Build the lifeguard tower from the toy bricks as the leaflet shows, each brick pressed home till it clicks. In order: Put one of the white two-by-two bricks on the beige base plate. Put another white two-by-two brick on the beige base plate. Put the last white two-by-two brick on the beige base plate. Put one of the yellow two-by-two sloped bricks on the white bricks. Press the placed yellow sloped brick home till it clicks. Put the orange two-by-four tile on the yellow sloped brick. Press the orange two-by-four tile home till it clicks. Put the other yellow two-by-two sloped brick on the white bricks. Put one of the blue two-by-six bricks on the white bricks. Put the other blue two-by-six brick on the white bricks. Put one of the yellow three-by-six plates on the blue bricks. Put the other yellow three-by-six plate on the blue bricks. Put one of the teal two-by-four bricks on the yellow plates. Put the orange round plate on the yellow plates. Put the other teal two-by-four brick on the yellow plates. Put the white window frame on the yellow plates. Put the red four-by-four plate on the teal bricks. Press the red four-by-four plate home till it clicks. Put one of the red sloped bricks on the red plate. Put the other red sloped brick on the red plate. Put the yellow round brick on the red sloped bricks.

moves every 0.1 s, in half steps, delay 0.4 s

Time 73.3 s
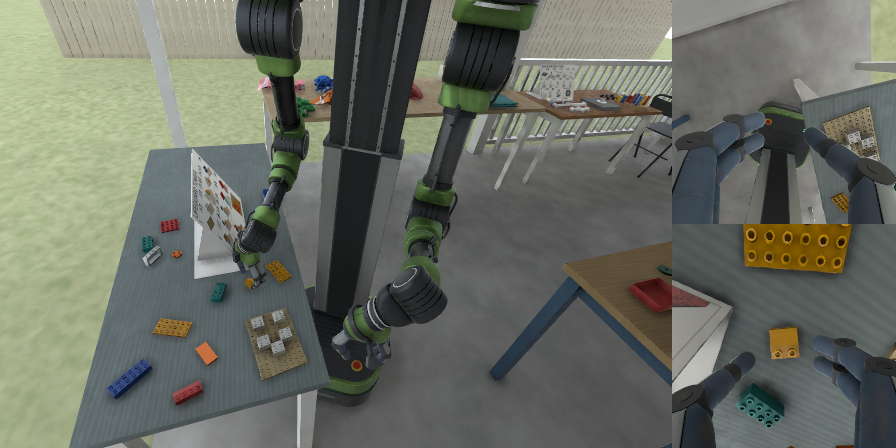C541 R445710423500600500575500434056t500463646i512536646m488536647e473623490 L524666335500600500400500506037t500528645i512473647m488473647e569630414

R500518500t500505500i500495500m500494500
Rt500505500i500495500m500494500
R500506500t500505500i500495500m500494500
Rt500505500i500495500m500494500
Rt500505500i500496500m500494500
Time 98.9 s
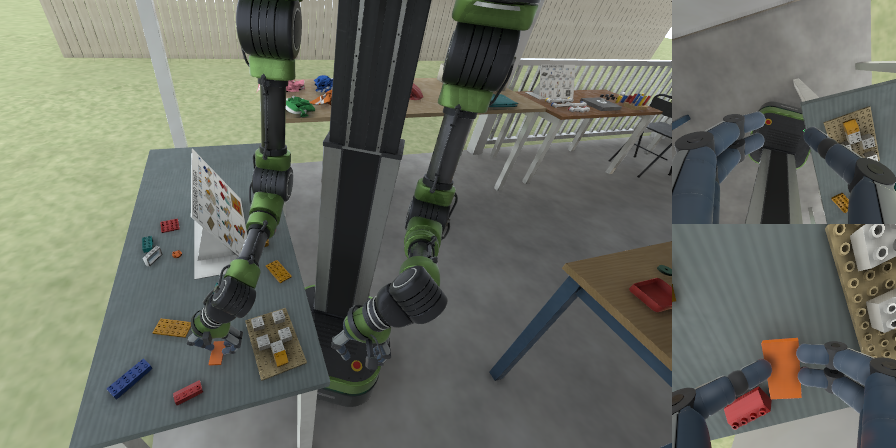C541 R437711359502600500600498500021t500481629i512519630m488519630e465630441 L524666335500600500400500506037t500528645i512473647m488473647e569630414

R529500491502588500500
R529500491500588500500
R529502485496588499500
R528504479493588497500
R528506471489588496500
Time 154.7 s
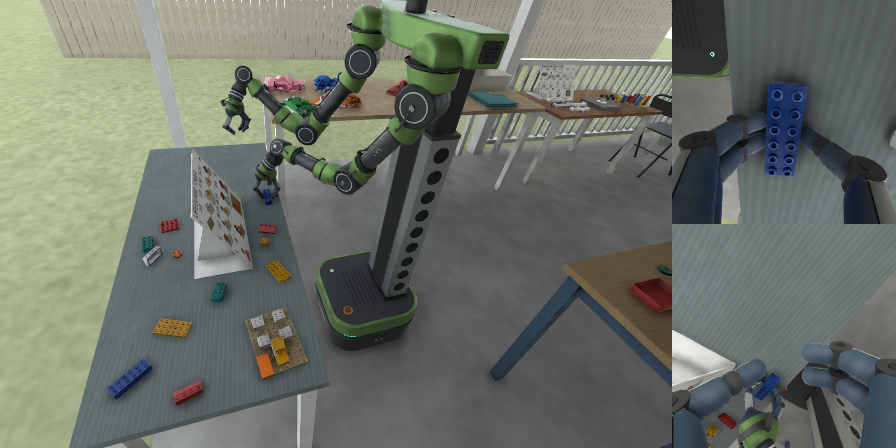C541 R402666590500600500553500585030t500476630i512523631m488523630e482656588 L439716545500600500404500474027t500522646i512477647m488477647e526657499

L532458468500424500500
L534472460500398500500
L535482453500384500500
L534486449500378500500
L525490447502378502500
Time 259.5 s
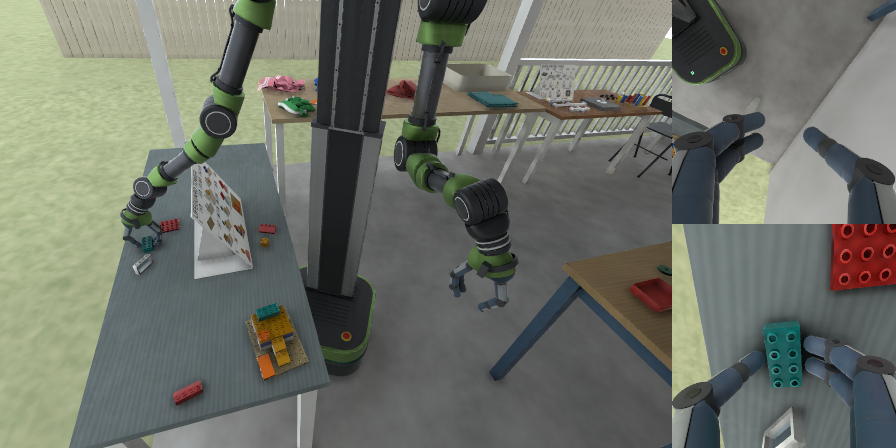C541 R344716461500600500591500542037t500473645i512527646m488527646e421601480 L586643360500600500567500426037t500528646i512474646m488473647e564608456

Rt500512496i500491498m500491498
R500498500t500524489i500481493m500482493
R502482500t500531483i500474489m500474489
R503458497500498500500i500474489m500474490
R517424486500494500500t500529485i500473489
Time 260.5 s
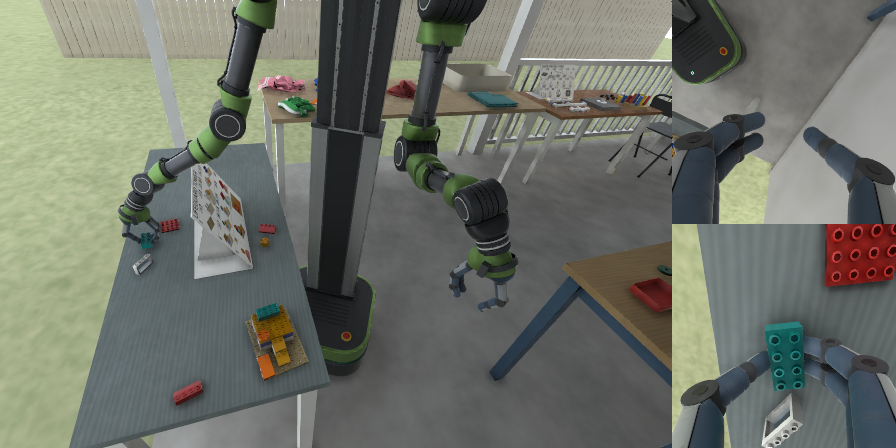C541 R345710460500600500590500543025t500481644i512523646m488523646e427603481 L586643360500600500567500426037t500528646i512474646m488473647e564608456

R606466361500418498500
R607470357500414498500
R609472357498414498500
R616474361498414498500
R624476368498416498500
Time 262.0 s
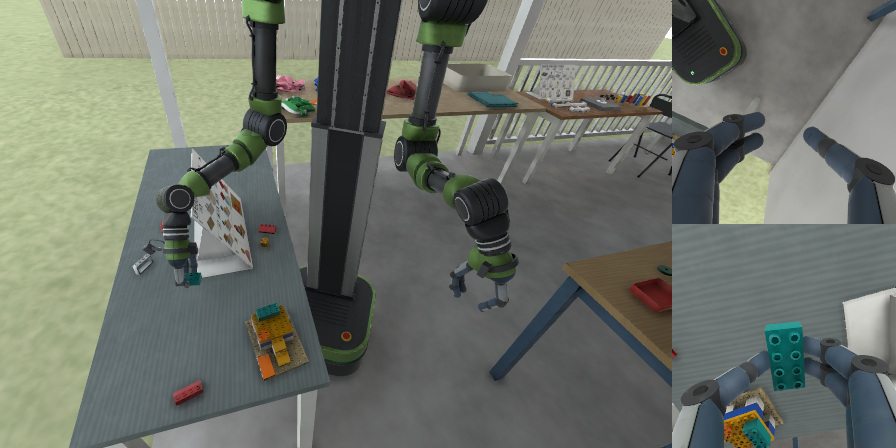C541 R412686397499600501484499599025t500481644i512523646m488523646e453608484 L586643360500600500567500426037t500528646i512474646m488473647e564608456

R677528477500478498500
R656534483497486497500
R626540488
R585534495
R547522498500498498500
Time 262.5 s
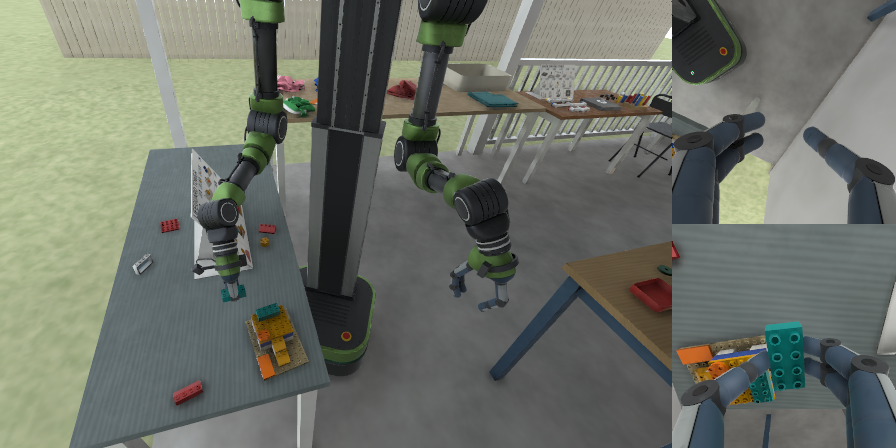C541 R445689389499600501461499592025t500481644i512523646m488523646e455608486 L586643360500600500567500426037t500528646i512474646m488473647e564608456

hold
hold
hold
hold
R502510498504500501500
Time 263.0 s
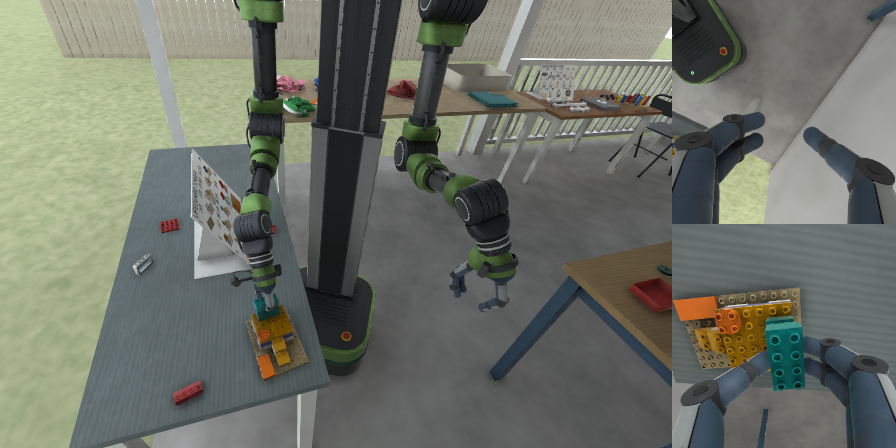C541 R465694387499600500456500590025t500481644i512523646m488523646e455608484 L586643360500600500567500426037t500528646i512474646m488473647e564608456

R503518493509500504500
R503522493t500527487i500472488
R501518496
R500514500502502502500
R500510502
R500508500
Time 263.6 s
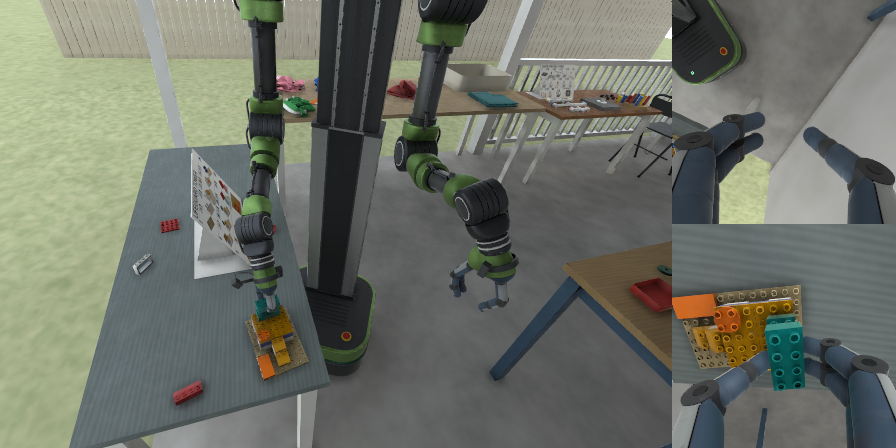C541 R466696387499600502456498590025t500481644i512523646m488523646e455608482 L586643360500600500567500426037t500528646i512474646m488473647e564608456

R500508500
R500510500
R498514502
R498522502
R498530502
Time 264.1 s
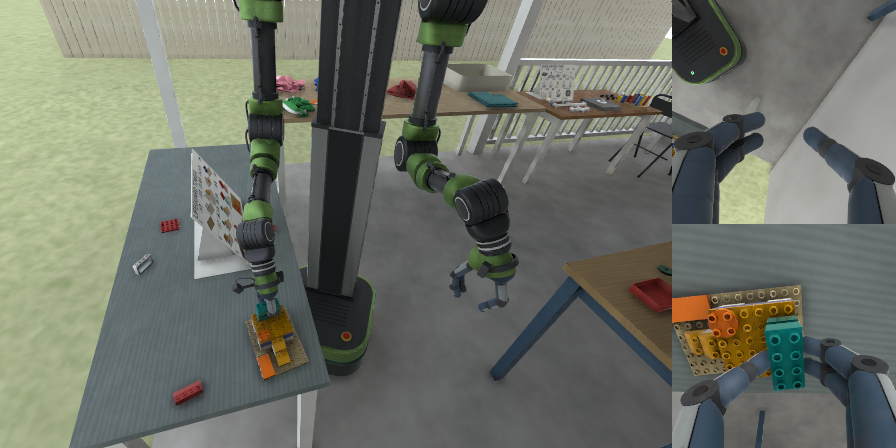C541 R466698386498600505457495590025t500481644i512523646m488523646e456607479 L586643360500600500567500426037t500528646i512474646m488473647e564608456

R498536502t500529485i500474490m500474490
R498538502
R499538504
hold
R497528507
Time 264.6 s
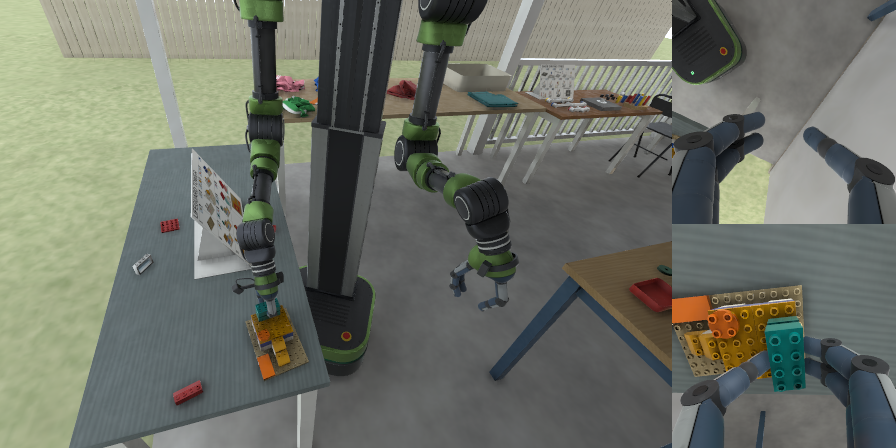C541 R466699386498600504457495590025t500482643i512523646m488523646e456607478 L586643360500600500567500426037t500528646i512474646m488473647e564607456

R497518507
R497512507
R497508507
R497508507
hold
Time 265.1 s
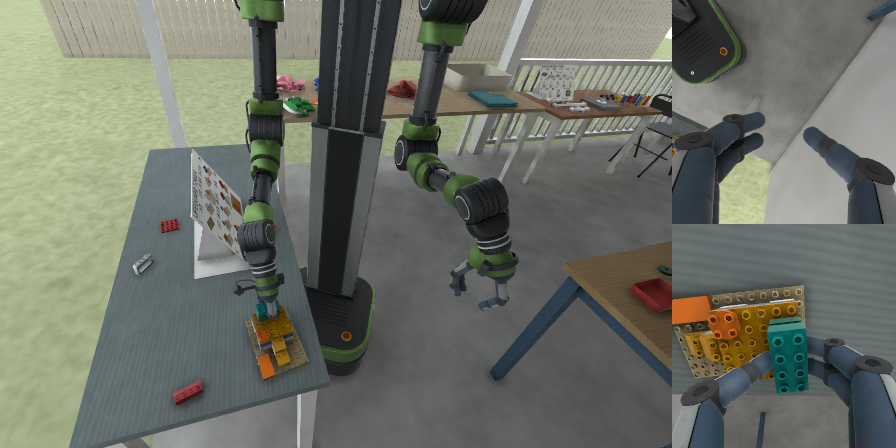C541 R466699386497600504457495590025t500484642i512525645m488525645e456607477 L586643361500600500567500426037t500528646i512474646m488473647e564607456

hold
hold
R499502504
R499498504
R498496502
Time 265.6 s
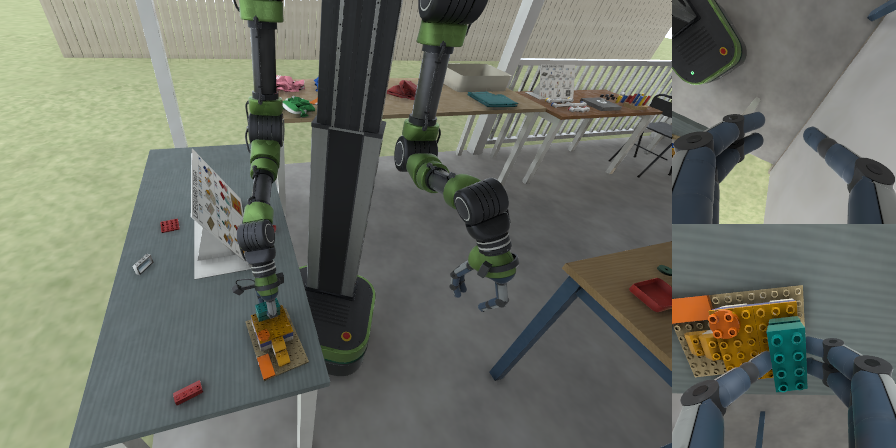C541 R466699386498600505457495590025t500483642i512525646m488525646e456607478 L586643360500600500567500426037t500528646i512474646m488473647e564608456

R500496500502500500500
R502498498
R502500498
R500504500
hold
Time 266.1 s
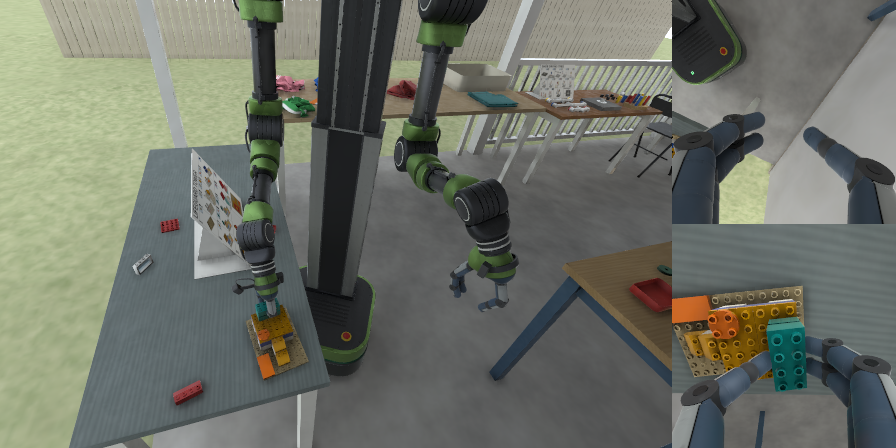C541 R466699386498600505457495590025t500483643i512524646m488525646e456607478 L586643360500600500567500426037t500528646i512474646m488473647e564608456

R500506502
R500506500
R500510500
R500514502
R500522502
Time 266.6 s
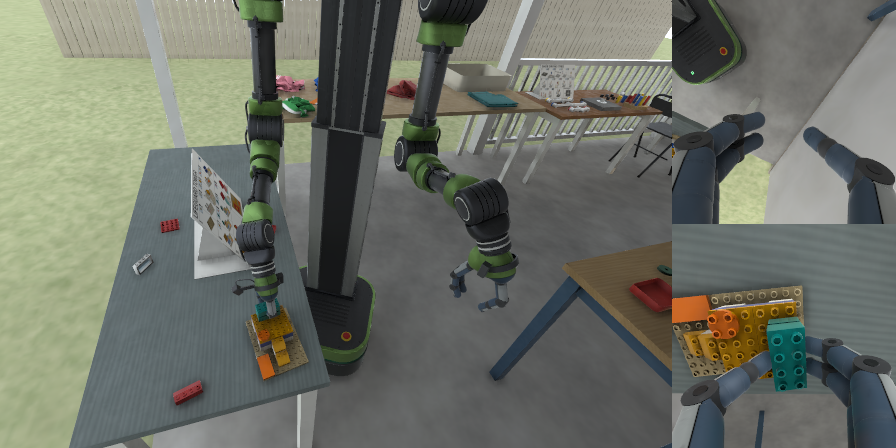C541 R466699386498600506457494590025t500483643i512525646m488525646e456607477 L586643360500600500567500426037t500528646i512474646m488473647e564608456

R498530502
R498536502
R499536504
R499532504
hold
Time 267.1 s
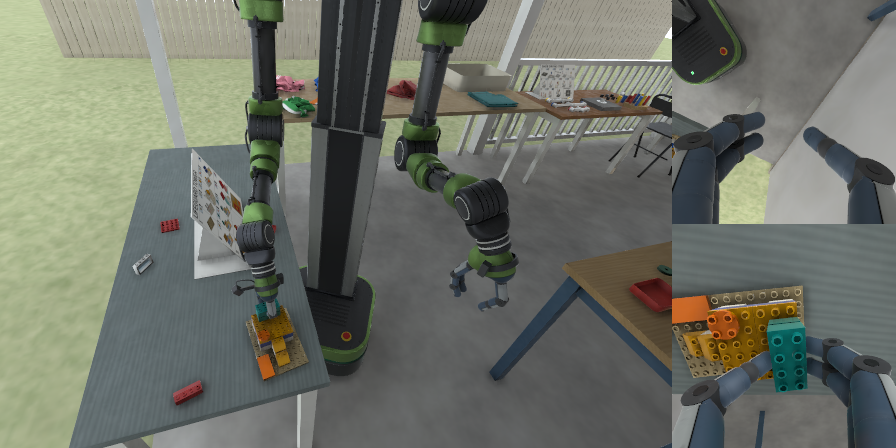C541 R466699386498600505457494590025t500483642i512525646m488525646e456607477 L586643360500600500567500426037t500528646i512474646m488473647e564607456

R499522504
R499514504
R499508504
R499504504
R499504504
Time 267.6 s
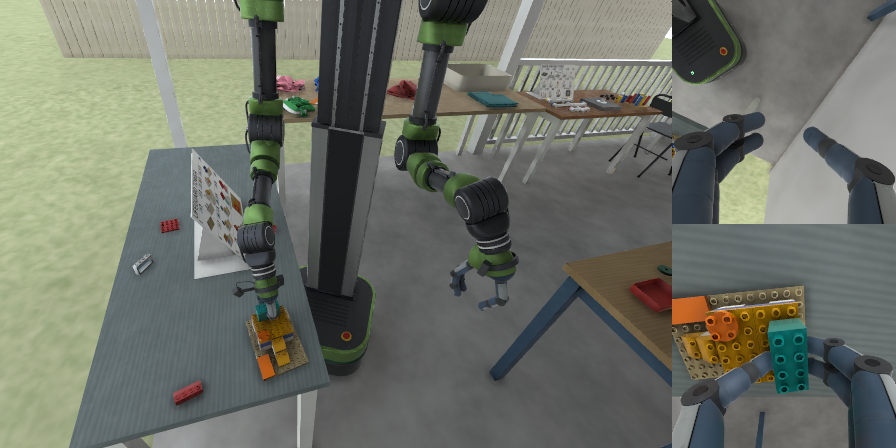C541 R466700385498600505457494590025t500484642i512525646m488526646e456607475 L586643361500600500567500426037t500528646i512474646m488473647e564607456

hold
hold
hold
R498504502t500521491i500479494m500479494
R500502502t500507497i500493498m500493498
R498496502t500499500i500501500m500501500
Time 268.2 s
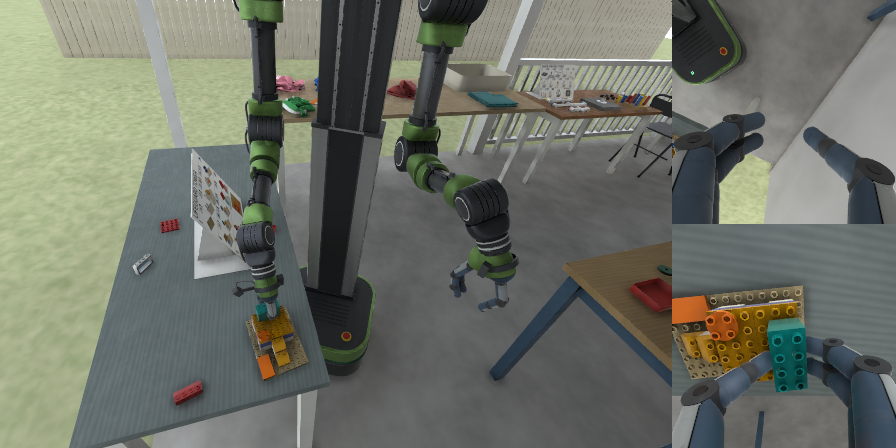C541 R466700386498600506457494590025t500483642i512525646m488525646e456607476 L586643360500600500567500426037t500528646i512474646m488473647e564608456

R500488502t500498500i500502500m500502500
R498476502
R500462502i500501500m500501500
R500456502
R500454502t500497500i500499500m500499500
R500466502t500495501
Rt500494502
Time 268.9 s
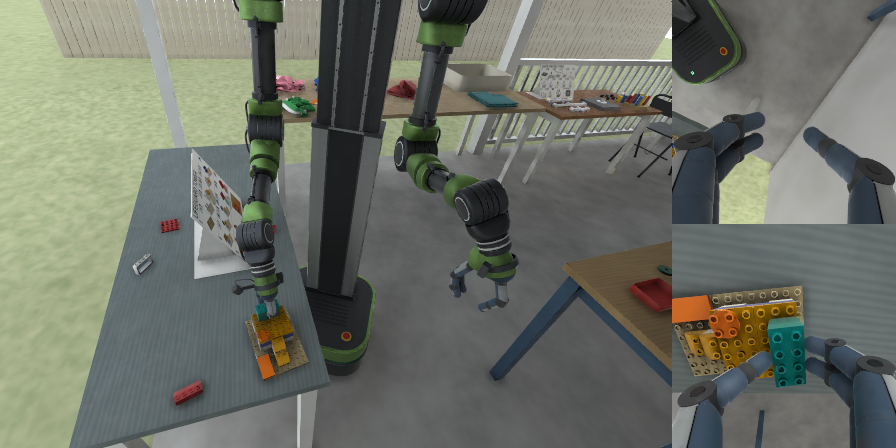C541 R466698386498600505457494590031t500480643i512528646m488528646e456607478 L586643360500600500567500426037t500528646i512474646m488473647e564608456

Rt500495502
hold
Rt500498501
hold
Rt500499500i500501500m500501500
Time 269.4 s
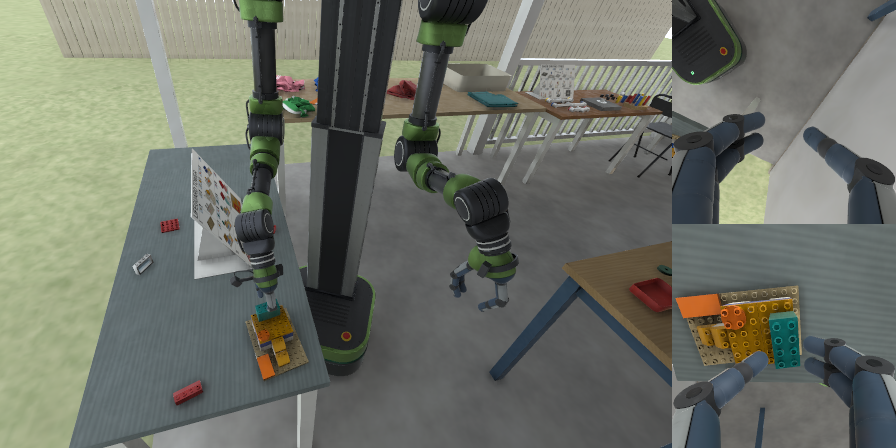C541 R466690386498600505457494590035t500475644i512527646m488527646e455608481 L586643360500600500567500426037t500528646i512474646m488473647e564608456

Rt500493502i500507502m500507502
Rt500477504i500522504m500522504
Rt500463502i500535502m500534502
Rt500463499i500534499m500534499
Rt500474496i500526496m500526496
Ri500515497m500515497
Ri500507498
hold
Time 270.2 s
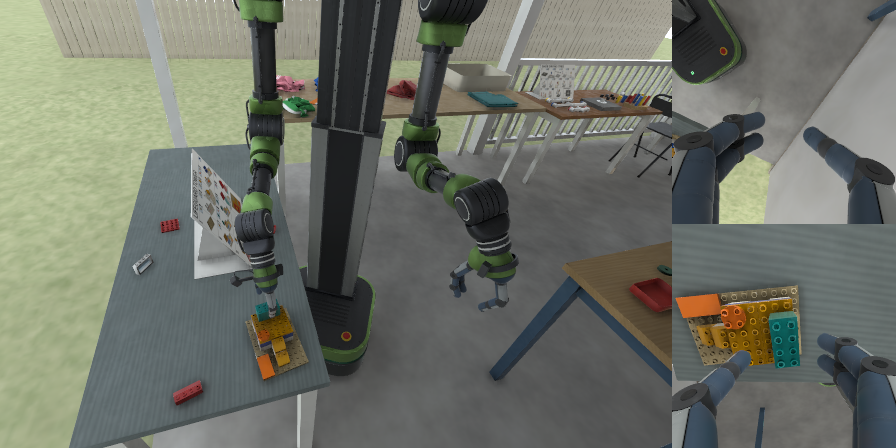C541 R466690386498600505457494590080t500451650i512547650m488547650e455608481 L586643360500600500567500426037t500528646i512474646m488473647e564608456

R498498500t500504500i500496500m500496500
R485484497500498500500t500512500i500488500m500488500
R470470494500494500500i500489500
R456472494500478500500t500510499i500490499m500490499
R443486494500462500500t500510499i500490499m500490499
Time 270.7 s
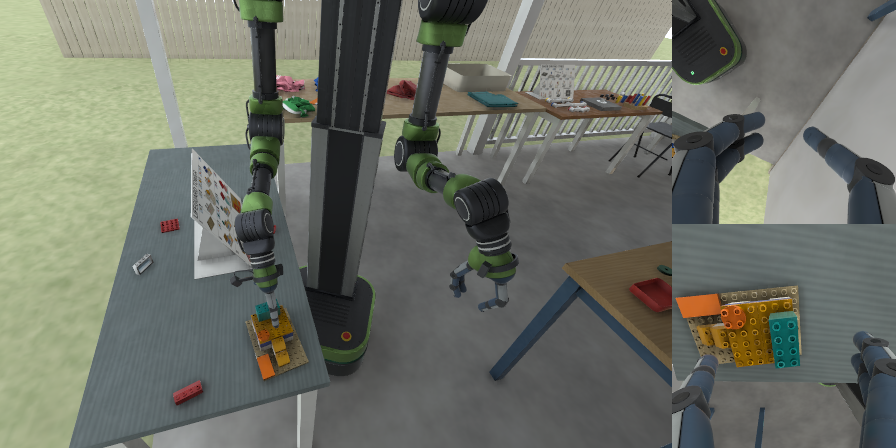C541 R466690386498600505457494590126t500425646i512573647m488574647e455608481 L586643360500600500567500426037t500528646i512474646m488473647e564608456

R438500496498448500500t500511500i500489500m500489500
R434510498498438500500t500512500i500488500m500488500
R431514501498430500500t500512498i500488497m500488497
R427514504500424500500t500512494i500488493m500488493
R422516509500420500500t500513487i500487486m500487486
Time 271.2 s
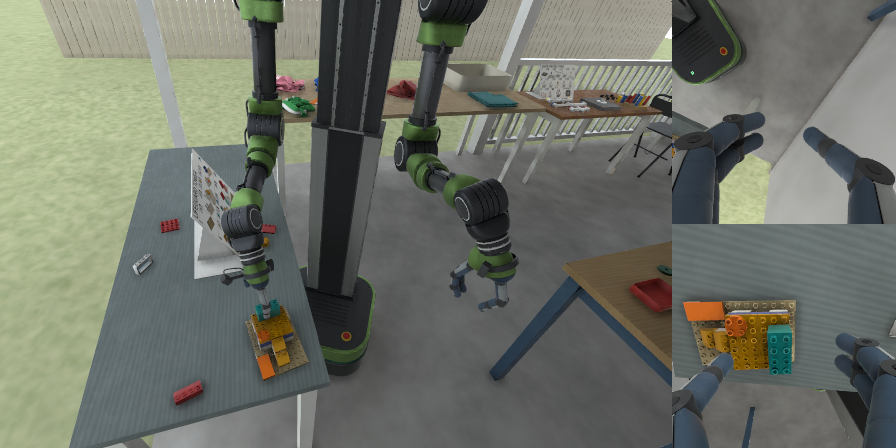C541 R459686385497600505446494584096t500443645i512556646m488556646e455608480 L586643360500600500567500426037t500528646i512474646m488473647e564608456

R419516512500416498500t500512486i500488487m500488487
R413518515500412498500t500511490i500489491m500489491
R412516518500410498500t500511496i500490497m500490497
R410516520500410500500t500510498i500489499m500489499
R409516524500410500500t500504500i500499500m500498500
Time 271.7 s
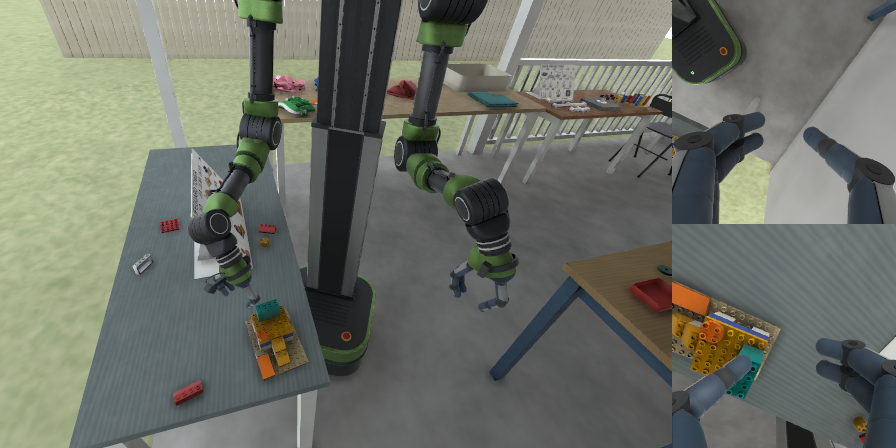C541 R445689385495600503414494550055t500463637i512535636m488535636e452607474 L586643360500600500567500426037t500528646i512474646m488473647e564608456

R408514527502410500500t500507497i500495498m500495498
R406514529502410500500t500503500i500497500m500497500
R407514531502410500500t500504500i500495500m500495500
R407514531502410500500t500500501i500500501m500500501
R407514533502410500500t500509495i500494497m500493497
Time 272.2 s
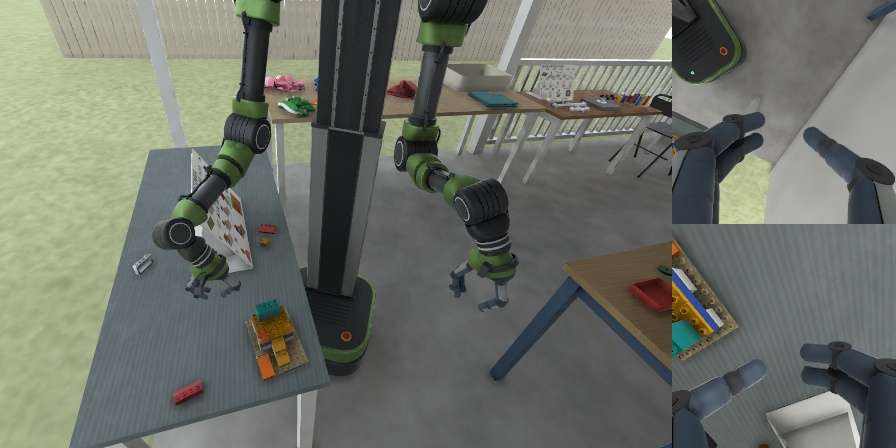C541 R428692389495600499400495492030t500476629i512523631m488523631e445604463 L586643360500600500567500426037t500528646i512474646m488473647e564608456

R407512535502410502500t500502500i500498500m500498500
R406512537502410502500t500505498i500495499m500495499
R406512539502410502500t500497502i500501501m500501501
R406512539502410502500t500498502i500501501m500501501
R409514541502410502500m500502501
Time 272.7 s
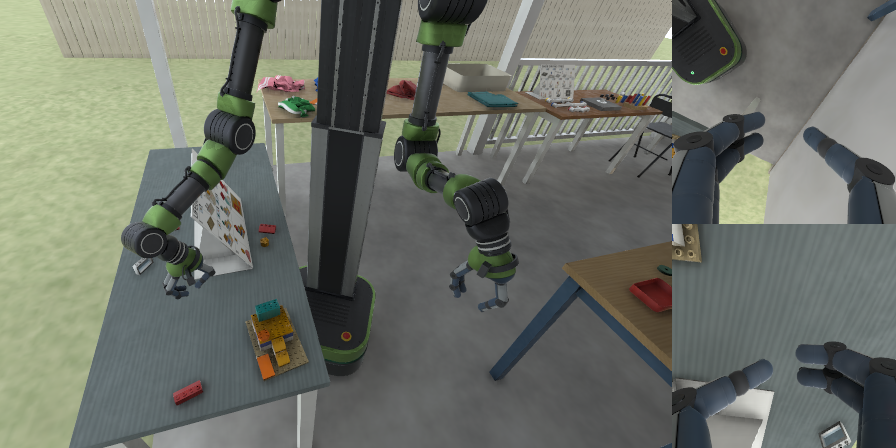C541 R409695395497600497422496437016t500484627i512517629m488516629e436599453 L586643360500600500567500426037t500528646i512474646m488473647e564608456

R409512543502410502500t500499501
R411512542500408502500
R412512544501408504500
R414512548501408504500
R417512549501408504500
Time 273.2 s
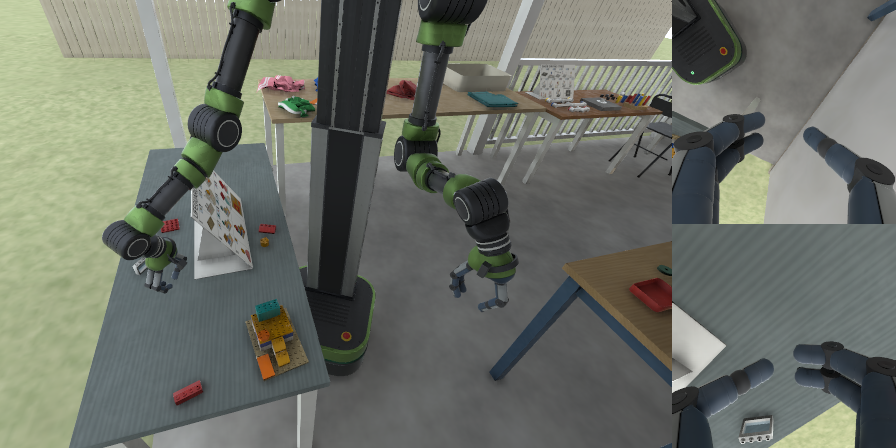C541 R392697402500600496471497404017t500482629i512517630m488516630e429595448 L586643360500600500567500426037t500528646i512474646m488473647e564608456

R422512552501408504500
R424512554501408504500
R427512557501410504500
R428512561499410504500
R431512567499410504500
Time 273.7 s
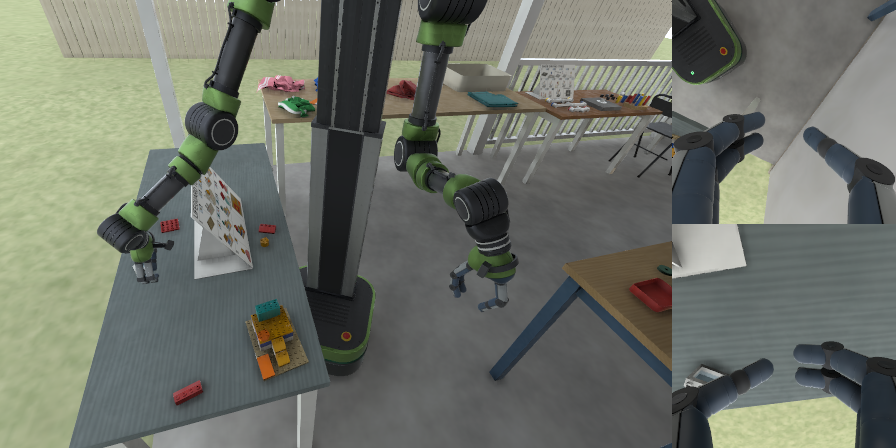C541 R375699411502600497531497405017t500482629i512517630m488517630e426595451 L586643360500600500567500426037t500528646i512474646m488473647e564608456

R433516576499412504500
R436522582499418504500
R449530573499438504500
R464536559
R481530535
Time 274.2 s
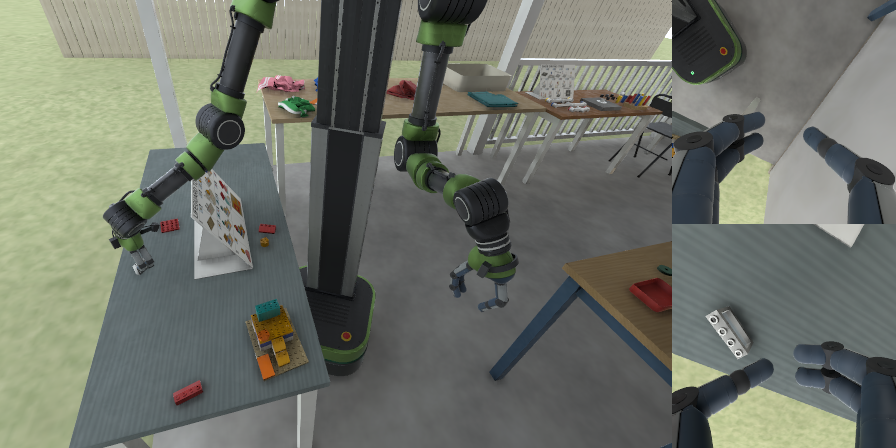C541 R361701423503600499579497439017t500482629i512517630m488517630e427600461 L586643360500600500567500426037t500528646i512474646m488473647e564608456

hold
R497508507498498502500
hold
hold
hold
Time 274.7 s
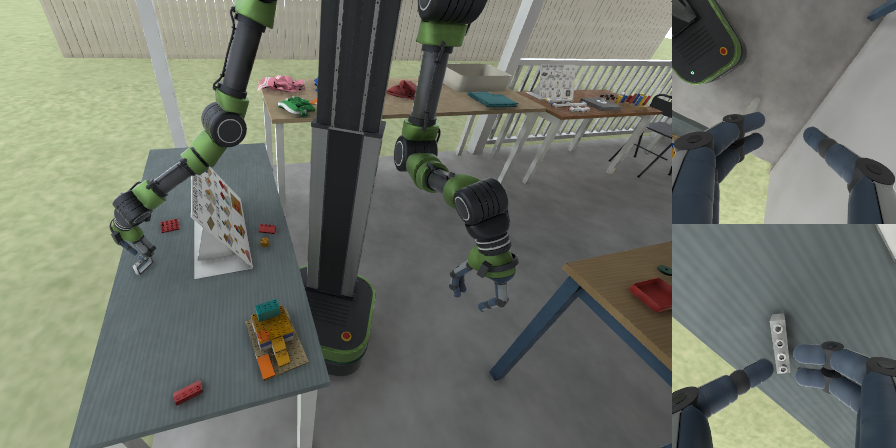C541 R353707435503600500595497467017t500482629i512517630m488517630e428602468 L586643360500600500567500426037t500528646i512474646m488473647e564608456

R500514500
R500526500
R500532498
R500528498
R500522500
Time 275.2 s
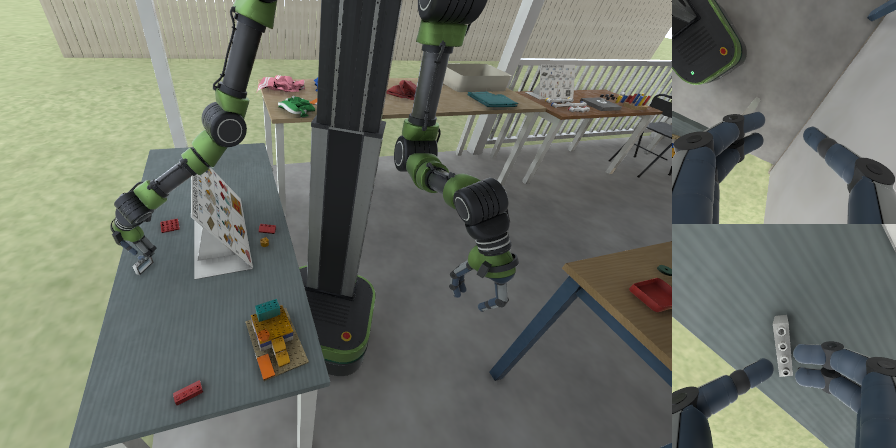C541 R353707435502600499595498468017t500482629i512517630m488517630e428602469 L586643360500600500567500426037t500528646i512474646m488473647e564608456

R500514502
R500510502
hold
hold
hold
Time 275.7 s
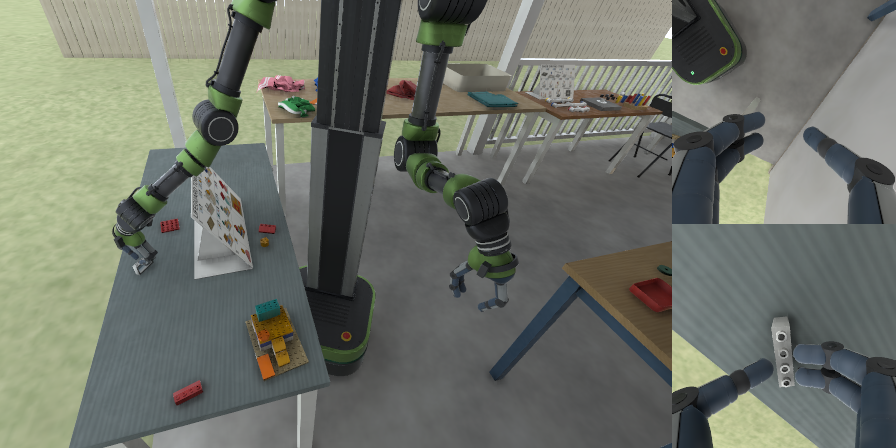C541 R352712435502600499595498468017t500482629i512517630m488517630e423599466 L586643360500600500567500426037t500528646i512474646m488473647e564608456

hold
Rt500504500i500496500m500496500
Rt500505500i500495500
Rt500505500m500495500
Rt500505500i500495500m500495500
Rt500502500i500500501m500495500
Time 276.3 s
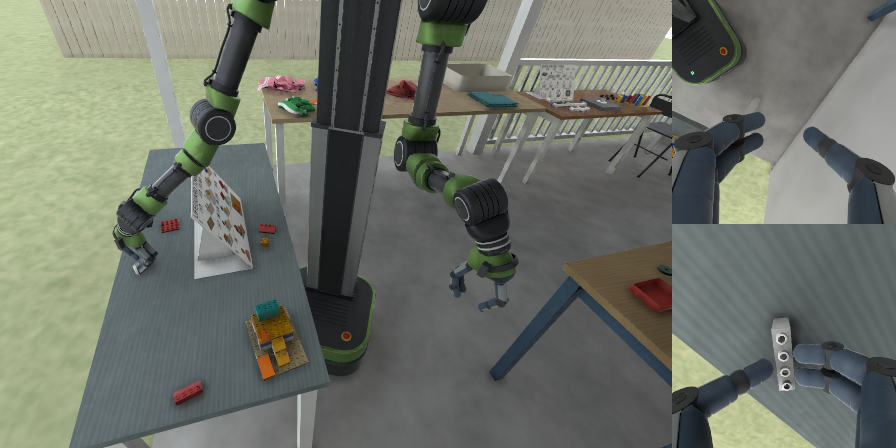C541 R352713435502600499595498468017t500482629i512517630m488517630e421599465 L586643360500600500567500426037t500528646i512474646m488473647e564608456

Rt500503498i500498499m500498499
Ri500498498m500498498
R502500502t500505498i500496498m500496498
R502496502t500505498i500495498
R502490502m500495498
